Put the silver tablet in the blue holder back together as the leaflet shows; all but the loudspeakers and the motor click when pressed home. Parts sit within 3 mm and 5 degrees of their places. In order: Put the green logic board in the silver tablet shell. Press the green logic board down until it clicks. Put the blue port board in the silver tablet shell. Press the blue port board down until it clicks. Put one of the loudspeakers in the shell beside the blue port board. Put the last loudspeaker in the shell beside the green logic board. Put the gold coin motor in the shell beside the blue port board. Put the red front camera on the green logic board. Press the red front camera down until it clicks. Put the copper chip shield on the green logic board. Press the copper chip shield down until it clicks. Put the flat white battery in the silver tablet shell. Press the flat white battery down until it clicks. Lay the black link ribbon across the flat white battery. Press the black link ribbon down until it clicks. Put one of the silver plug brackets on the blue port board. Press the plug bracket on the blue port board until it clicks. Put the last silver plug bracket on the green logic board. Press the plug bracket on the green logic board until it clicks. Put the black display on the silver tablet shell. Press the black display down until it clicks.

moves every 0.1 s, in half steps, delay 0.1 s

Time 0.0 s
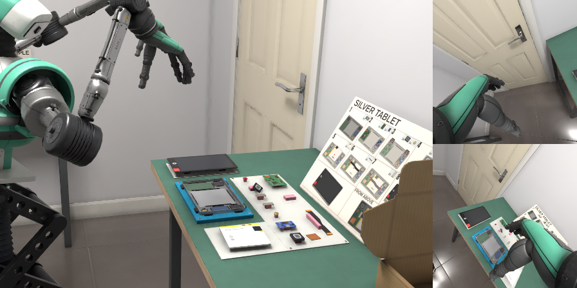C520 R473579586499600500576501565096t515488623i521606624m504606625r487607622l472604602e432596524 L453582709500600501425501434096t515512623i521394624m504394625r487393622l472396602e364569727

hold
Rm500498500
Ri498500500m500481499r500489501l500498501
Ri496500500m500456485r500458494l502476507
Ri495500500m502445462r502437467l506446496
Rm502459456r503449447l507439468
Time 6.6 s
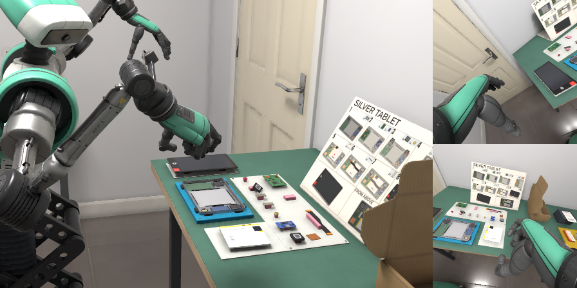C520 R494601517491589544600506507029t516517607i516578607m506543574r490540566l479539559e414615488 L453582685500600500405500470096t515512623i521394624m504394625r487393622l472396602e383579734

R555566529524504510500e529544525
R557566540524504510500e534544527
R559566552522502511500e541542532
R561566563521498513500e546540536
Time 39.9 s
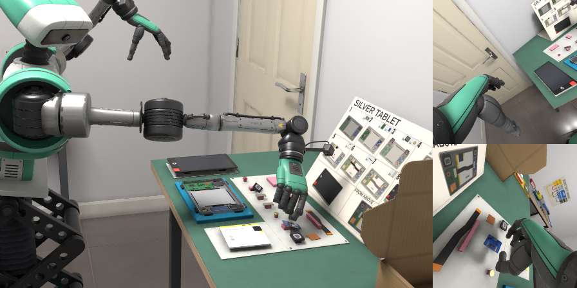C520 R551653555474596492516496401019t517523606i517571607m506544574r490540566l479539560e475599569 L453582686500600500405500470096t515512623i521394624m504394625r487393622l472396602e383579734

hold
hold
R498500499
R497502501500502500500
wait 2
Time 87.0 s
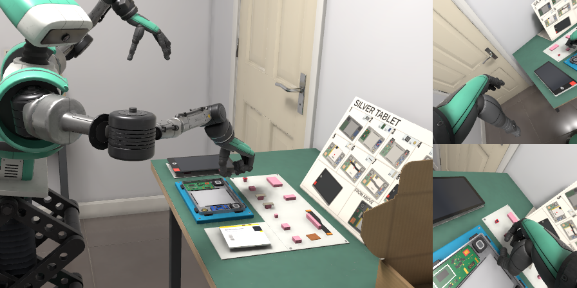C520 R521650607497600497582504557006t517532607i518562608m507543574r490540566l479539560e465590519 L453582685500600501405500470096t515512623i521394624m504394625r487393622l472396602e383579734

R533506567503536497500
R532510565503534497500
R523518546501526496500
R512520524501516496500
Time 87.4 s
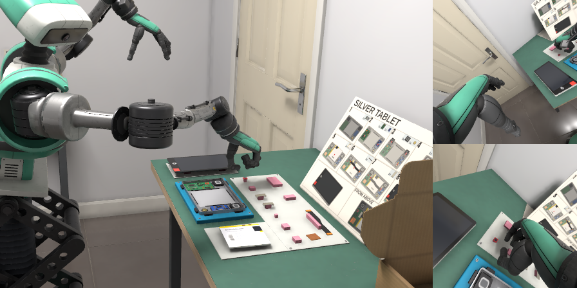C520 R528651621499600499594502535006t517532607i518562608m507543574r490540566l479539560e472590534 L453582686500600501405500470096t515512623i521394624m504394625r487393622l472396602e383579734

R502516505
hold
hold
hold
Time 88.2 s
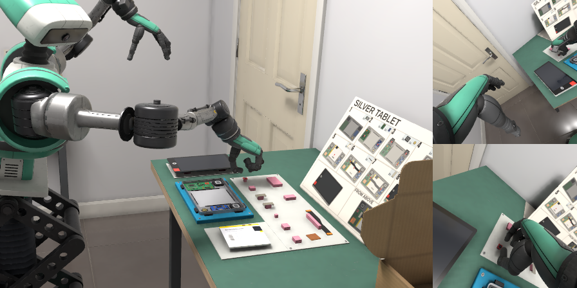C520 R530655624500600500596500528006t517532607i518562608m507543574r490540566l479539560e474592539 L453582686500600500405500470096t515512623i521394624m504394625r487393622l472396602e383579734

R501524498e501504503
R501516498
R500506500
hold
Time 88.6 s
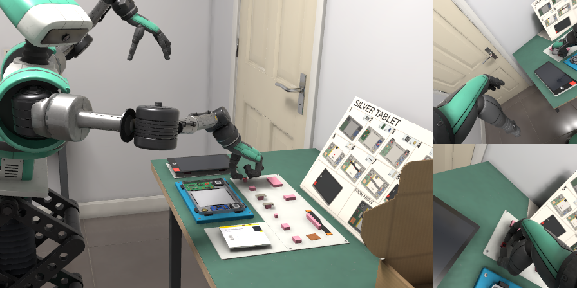C520 R530660624499600500596501529006t517532607i518562608m507543574r490540566l479539560e474593539 L453582686500600500405500470096t515512623i521394624m504394625r487393622l472396602e383579734

hold
hold
Rt500505500i501495500
hold
Ri500495500
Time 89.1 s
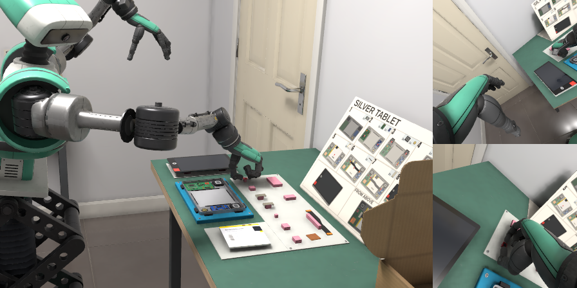C520 R530660624499600500596501529003t517534607i518560608m507543574r490540566l479539560e474594540 L453582686500600500405500470096t515512623i521394624m504394625r487393622l472396602e383579734

Rt500498500i500499500
Rt500500498i500498498m500500499r500500499l500500499
Rt501502498i501497498m500500497r500500497l500500497
hold
Ri500497499m500500497r500500497l501500497
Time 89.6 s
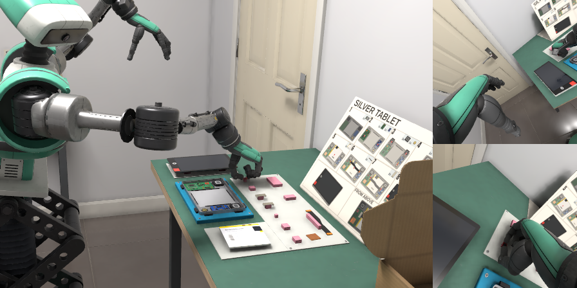C520 R530660624499600500596501529001t517534606i519557607m507543573r490540565l479539559e474594540 L453582686500600500405500470096t515512623i521394624m504394625r487393622l472396602e383579734

Rt500503499m500500497r500500497l501501497
Rm500500497
Rt500504498i500498500m500500497r500500497l500500498
R500492500m500500497l500501498
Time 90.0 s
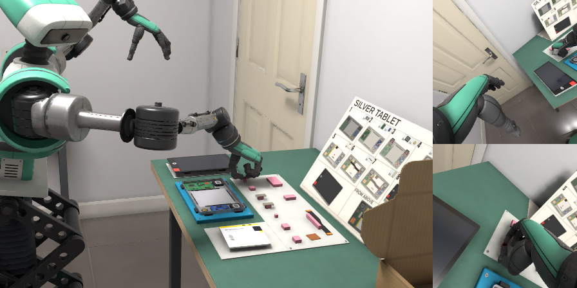C520 R530660624499600500596501529000t518535606i519556606m507543569r491540561l479540555e474593540 L453582686500600500405500470096t515512623i521394624m504394625r487393622l472396602e383579734

R498476499m500500497r499501498
R484462491
R456456480m500501498r500501499l500501499
R430466470
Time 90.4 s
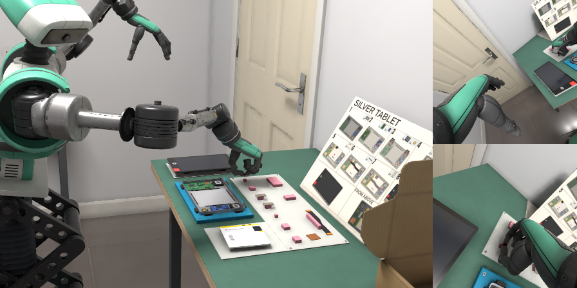C520 R529656623499600500596501529000t518535606i519556607m507543566r490541559l479541553e474592538 L453582686500600500405500470096t515512623i521394624m504394625r487393622l472396602e383579734

R414482461r500501499e478486442
R408498456500500500500e475490440
R408504456e473496444
R425514467500500500500
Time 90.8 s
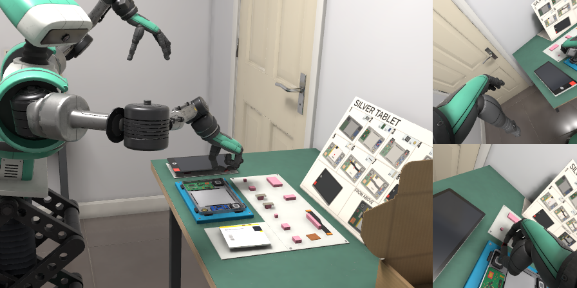C520 R513652616500600500596500529000t518535606i519556607m507544565r490542558l479541552e469589527 L453582686500600500405500470096t515512623i521394624m504394625r487393622l472396602e383579734

R453524479
R478524491
R493514497
hold
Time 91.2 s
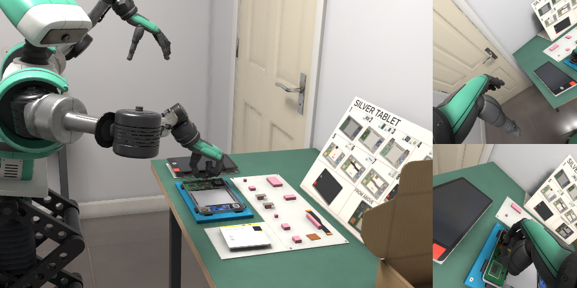C520 R502655611500600500596500529000t518535606i519556607m507544565r490542558l479541552e466591520 L452582685500600500405500470096t515512623i521394624m504394625r487393622l472396602e383579734

hold
hold
hold
R500500500502500501500
R502504501505498504500
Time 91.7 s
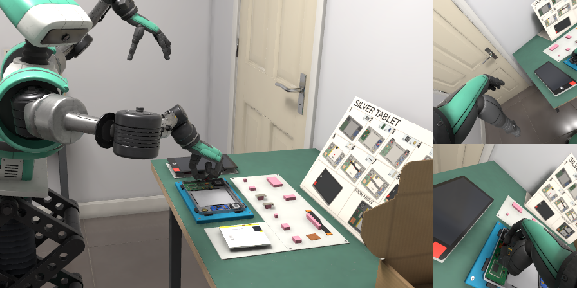C520 R502656611500600500596500529000t518535606i519556607m507544565r490542558l479541552e466591520 L453582686500600500405500470096t515512623i521394624m504394625r487393622l472396602e383579734

R500508500507496505500
R500510500507496505500
R500510500
R500508500
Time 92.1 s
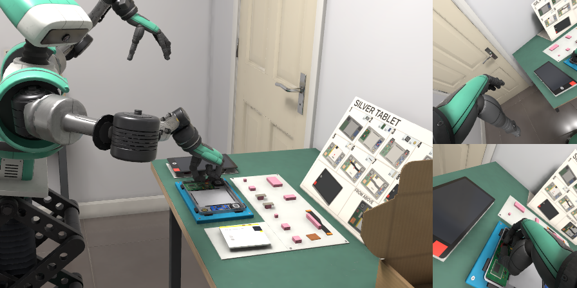C520 R502657612497600504595502531000t518535606i519556607m507544565r490542558l479541552e465592519 L453582685500600500405500470096t515512623i521394624m504394625r487393622l472396602e383579734

R500504500
hold
hold
Rt500502499i500499500
Rt501500500i500499500
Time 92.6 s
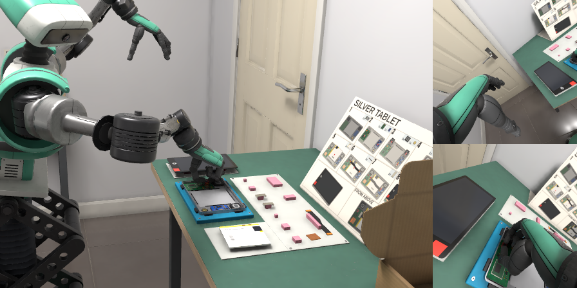C520 R502658612496600504595502531000t518535606i519556607m507544565r490542558l479541552e465593519 L453582686500600500405500470096t515512623i521394624m504394625r487393622l472396602e383579734

Rt500499500i500501500
Rt500498500i500501499
Rt500497500i500502499
hold
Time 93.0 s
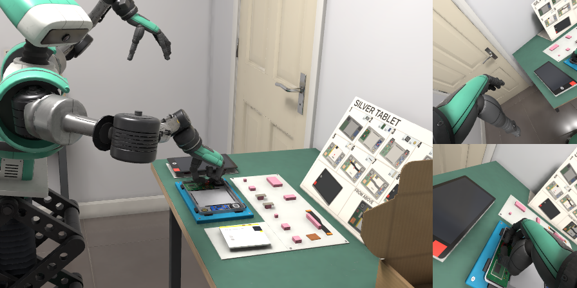C520 R502658612496600504595502531002t518534606i518557607m507544565r490542558l479541552e465593519 L453582686500600500405500470096t515512623i521394624m504394625r487393622l472396602e383579734

Rt500499500i500503500m500500502r500500501l500499501
Rt500501500m500499505r500499504l500500503
R500496500t500501500m500500506l500500503
R498492499i500501501m500500506r500500504l500499503
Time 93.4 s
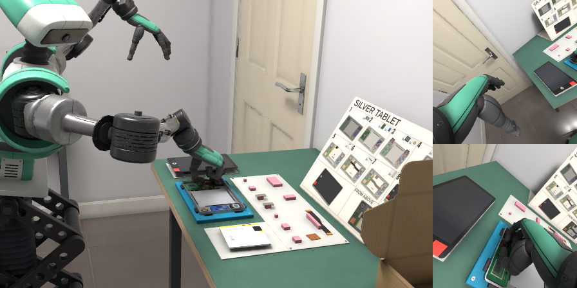C520 R502658612496600504595502531005t518532606i518560607m507544566r490542558l478541553e465593519 L453582686500600500405500470096t515512623i521394624m504394625r487393622l472396602e383579734

R491488496497500503500m499500505r500501503l500500503
R482490491490500509500r500500502l500500502
R479494487489500511500r500500502l500500502
R484498491490500509500m500500501
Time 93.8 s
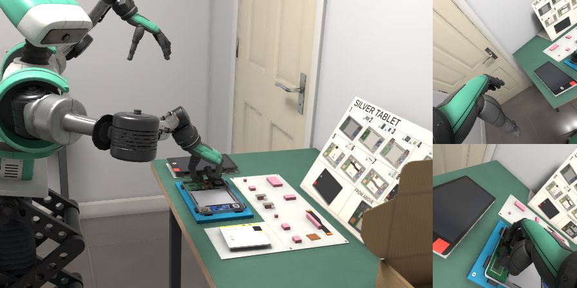C520 R500656611494600502595505531005t518533606i518561608m506543573r490541564l478541557e465592519 L453582685500600500405500470096t515512623i521394624m504394625r487393622l472396602e383579734

R491498494493500506500r500500502
R496498499r500499501
Rr500499501l501499501
hold
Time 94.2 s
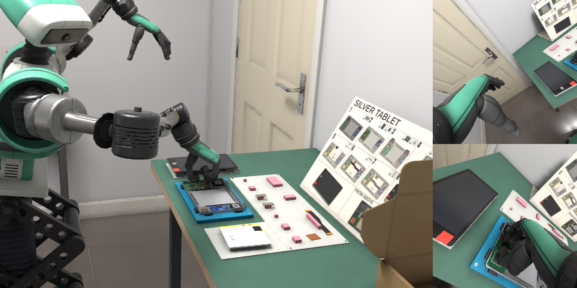C520 R498656609489599497595511530005t518533606i519561608m506543574r490541566l478540558e466591519 L453582686500600500405500470096t515512623i521394624m504394625r487393622l472396602e383579734

hold
R502498501501502496500
R505498504503504493500
R512500507503508488500
R515502510504512484500e508498516
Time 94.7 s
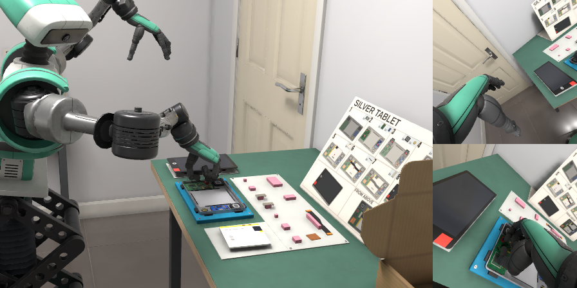C520 R499656609492600498595508529005t518533606i519561608m506543574r490540566l479539559e466591519 L453582686500600500405500470096t515512623i521394624m504394625r487393622l472396602e383579734

R516506509504512484500
R512510507503510486500
R506512502
R502510501
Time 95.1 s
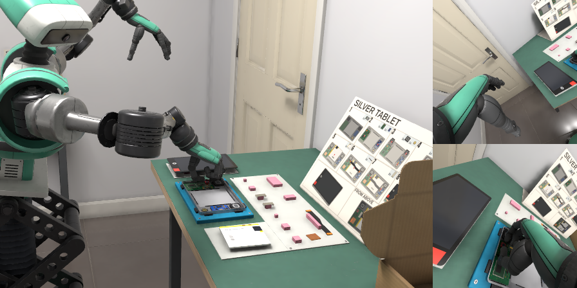C520 R502657611502600500598498522005t518533606i519561608m506543574r490540566l479539559e467591522 L453582686500600500405500470096t515512623i521394624m504394625r487393622l472396602e383579734

hold
Ri499500500
hold
hold
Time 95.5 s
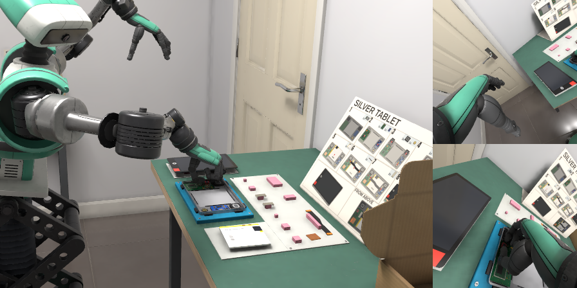C520 R502658611503600501598497521004t518533606i518561607m506543574r490540566l479539559e467592522 L453582686500600500405500470096t515512623i521394624m504394625r487393622l472396602e383579734

Rt500505500i501496500
hold
Ri501496500
Rt500498500i499500500
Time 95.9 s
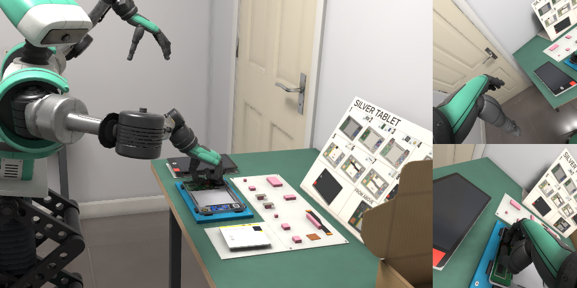C520 R502658611503600501598497521000t518536606i519559608m506543574r490540566l479539559e467592522 L453582685500600500405500470096t515512623i521394624m504394625r487393622l472396602e383579734

Rt500500499i500498499m500500499r500500499
Rt500502498i500496498m500500497r500500497l500500497
hold
Rm500500497r500500497
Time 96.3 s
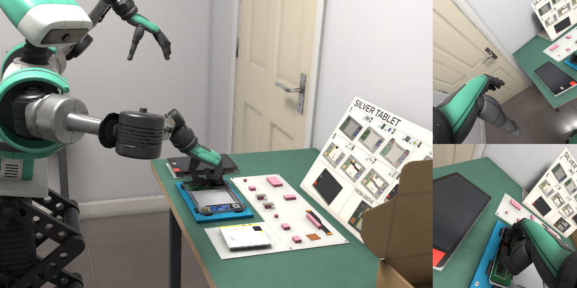C520 R502658611503600501598497521001t518535606i518558607m506543572r490540564l479539558e467592522 L453582686500600500405500470096t515512623i521394624m504394625r487393622l472396602e383579734

Rm500500497r500500497l501501498
R500500500t501504499m500500497r500500497l501501498
Rm500500497r500500497l500501498
R500498500
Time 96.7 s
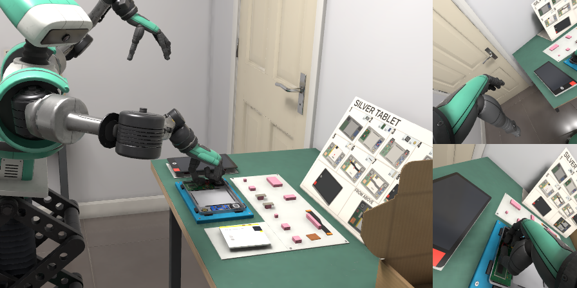C520 R502658611503600501598497521001t518535606i518558607m506543569r490540561l479540555e467592522 L453582686500600500405500470096t515512623i521394624m504394625r487393622l472396602e383579734

R500494500m500500497r500501498l500500498
R500492500
R500490500
R500490500t500504498i501496499m500501499r499501499l500501499
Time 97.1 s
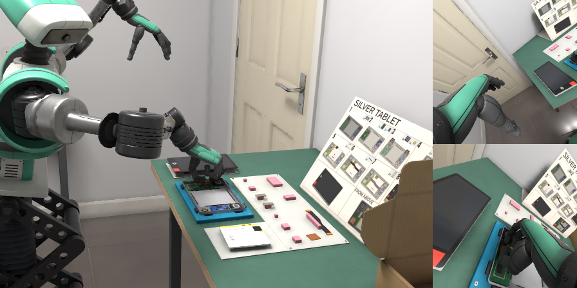C520 R502658611503600501598497521001t518535607i518558607m506544566r491541558l479540553e467592522 L453582686500600500405500470096t515512623i521394624m504394625r487393622l472396602e383579734

hold
hold
hold
R500500500502496501500
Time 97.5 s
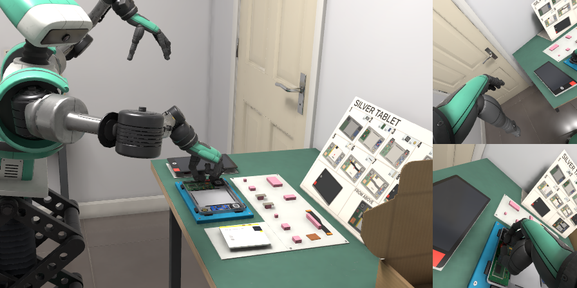C520 R502657611503600501598497521001t518535607i519558608m506544565r490542558l478541552e467591522 L453582686500600500405500470096t515512623i521394624m504394625r487393622l472396602e383579734

R500500500503492503500
R498500499505488504500
R498502499506486507500
R498506499504488506500
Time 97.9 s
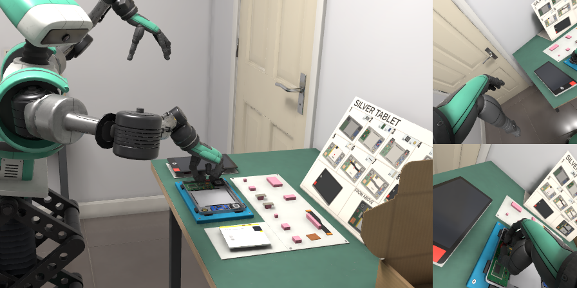C520 R502657612500600503596499527001t518535607i519558608m506544565r490542558l478541552e466592520 L453582686500600500405500470096t515512623i521394624m504394625r487393622l472396602e383579734

R500508500
R500506500
hold
hold
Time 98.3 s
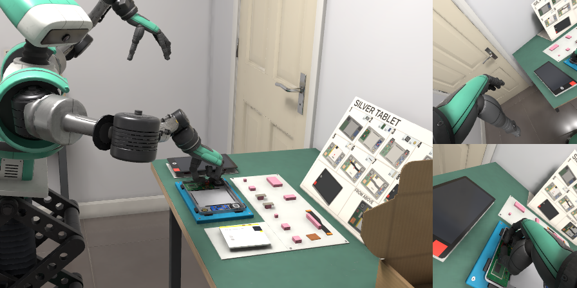C520 R502658612498600504595500531001t518535607i519558608m506544565r490542558l478541552e465592519 L453582686500600500405500470096t515512623i521394624m504394625r487393622l472396602e383579734

Rt500503498i500497498r500501500
Rt500501499i500499499r500501500
R500500500t500499500i500501500r500499500
Rt500499500i500502500r500499500
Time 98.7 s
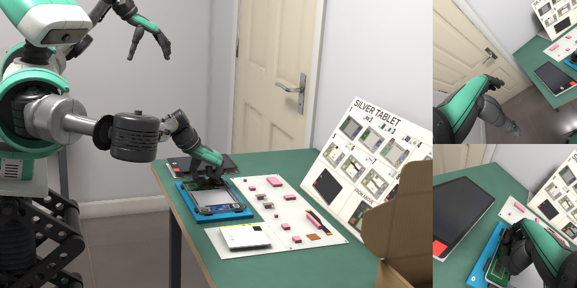C520 R502658612498600504595500531002t518535606i519558608m506544565r490542558l478541552e465592519 L453582686500600500405500470096t515512623i521394624m504394625r487393622l472396602e383579734

Rt500497500i500503500
Rt500499500i500503500m500499504r500500502l500498502
Rt500499500m500500506r500498503l500498503
R498494499m500500506r500499506l500499502
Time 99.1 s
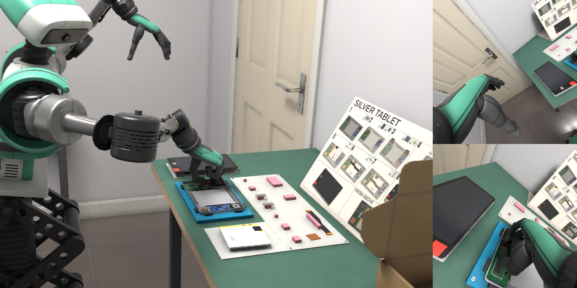C520 R502658612498600504595500531005t518533606i519560608m506544566r490541558l478541552e465592519 L453582686500600500405500470096t515512623i521394624m504394625r487393622l472396602e383579734

R494490498497500501500i499500500m500500505l501498503
R488490493493500506500l501499503
R481494488488500513500r500500502
R483494489490500513500m500500501r500500502l500500502
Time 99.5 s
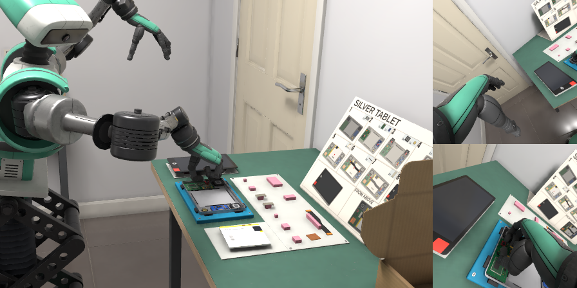C520 R501657611497600502595503531005t518533606i518561608m506544573r490540564l479538556e465592519 L453582686500600500405500470096t515512623i521394624m504394625r487393622l472396602e383579734

R488496493493500508500m500500501
hold
Rm500500501l500501501
hold
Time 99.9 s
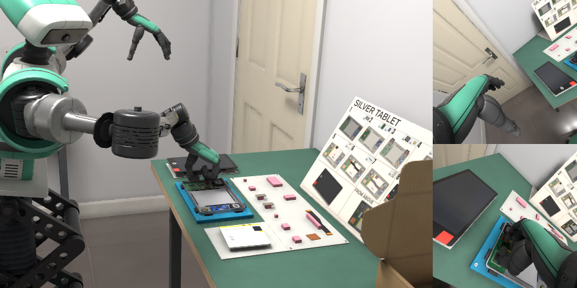C520 R498656609490599497595510530005t518533606i518561608m506543574r490540566l478539559e466591519 L453582686500600500405500470096t515512623i521394624m504394625r487393622l472396602e383579734

R500498500
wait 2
R498502499499500502500
R498506499
R498510499
R500514500
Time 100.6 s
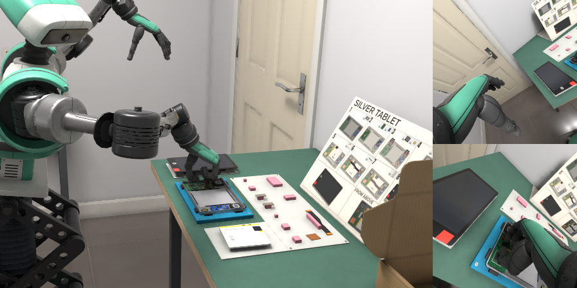C520 R498657609490599497595511530005t518533606i518561608m506543574r490540566l478539559e466591520 L453582686500600500405500470096t515512623i521394624m504394625r487393622l472396602e383579734

R501514498
R498514499
hold
hold
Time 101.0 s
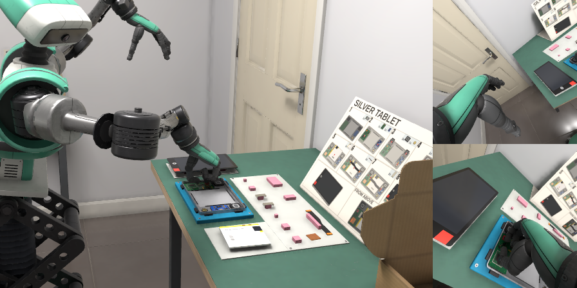C520 R498658609491600497595510530004t518533606i518560606m506543574r490540566l478539559e466591520 L452582685500600500405500470096t515512623i521394624m504394625r487393622l472396602e383579734

Ri499502503
Ri499503503
R496506499t500497500i499507504
R497490497t500492502i498513504e499488497
R502468494i498514503
R519452484499510502500t499495500i498512501
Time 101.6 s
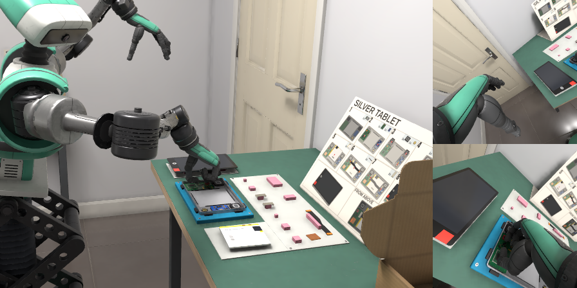C520 R498657609490599497595510530009t518530607i518564608m506543574r490540566l478539559e466591519 L452582685500600500405500470096t515512623i521394624m504394625r487393622l472396602e383579734

R534448469498522499500i500500499
R548466450499532497500i501496499
R558486441499536497500i501495499
R561498439499538497500e493498491
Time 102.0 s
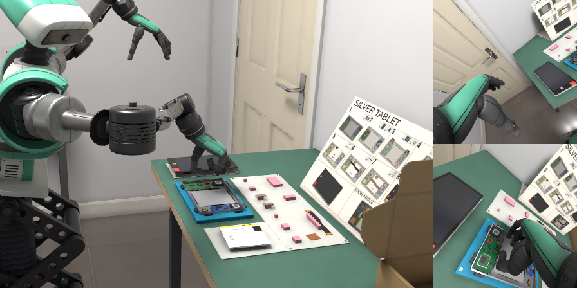C520 R504648603490600498598510518018t517525607i517572609m506543574r490540566l478539559e464588517 L453582686500600500405500470096t515512623i521394624m504394625r487393622l472396602e383579734

R563500439497540497500e496498494
R563500441497540497500e498496499
R561500440497540497500
R561500440497540497500
